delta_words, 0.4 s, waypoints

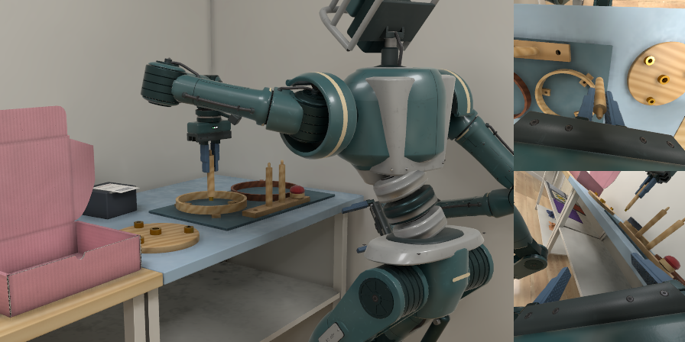R 265 474 1682, -96 19 -22, -28 -77 57, 110. L -123 287 1626, 1 100 1, -74 1 -67, 18. Base. Camera 1240, 0 18 98, 100 0 0

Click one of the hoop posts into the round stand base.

R right 0 L left 149 up 8 near 73 ccw 1 close 17 B500500500
